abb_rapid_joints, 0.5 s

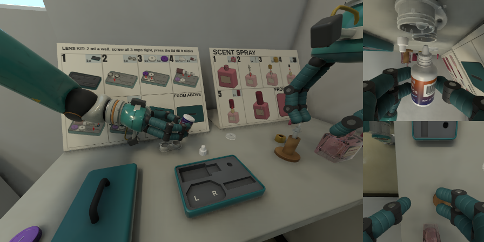R joints 102 100 -87 142 96 -75 60, 313 -289 131, -1 0 -100, 100 6 -1, 32, tips 0 -25 145, 12 24 147, -12 24 147. L joints 108 35 -127 83 -127 -46 121, 467 -95 66, -13 -95 -27, 99 -14 0, 26, tips 0 22 145, 12 -21 146, -12 -21 146. Torso joints 445. Base. Head -14 26. Camera 194 -23 216, 87 -22 -44, -25 -97 0
T_ROB_R: MoveAbsJ [102.3,99.8,-87.0,141.7,96.5,-75.0,59.9], vmax, fine, tool0;
T_ROB_R: g_MoveTo 32.0;
T_ROB_R: Set_thumb [0.0,-25.1,145.5];
T_ROB_R: Set_index [11.5,24.0,146.7];
T_ROB_R: Set_middle [-11.5,24.0,146.7];
T_ROB_L: MoveAbsJ [107.5,34.6,-127.2,82.8,-126.9,-45.9,121.4], vmax, fine, tool0;
T_ROB_L: g_MoveTo 25.6;
T_ROB_L: Set_thumb [0.0,21.8,145.2];
T_ROB_L: Set_index [11.5,-21.0,146.4];
T_ROB_L: Set_middle [-11.5,-20.9,146.4];
Set_torso [444.9];
Set_base [0.0,0.0,0.0];
Set_head [-14.2,25.8];

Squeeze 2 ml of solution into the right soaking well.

T_ROB_R: g_MoveTo 32.2;
T_ROB_R: Set_thumb [0.0,-25.9,145.5];
T_ROB_R: Set_index [11.5,24.1,146.7];
T_ROB_R: Set_middle [-11.5,23.7,146.5];
T_ROB_L: g_MoveTo 11.2;
T_ROB_L: Set_thumb [0.0,9.1,141.2];
T_ROB_L: Set_index [11.5,-11.9,143.4];
T_ROB_L: Set_middle [-11.5,-10.2,142.8];
Set_head [-14.3,25.7];
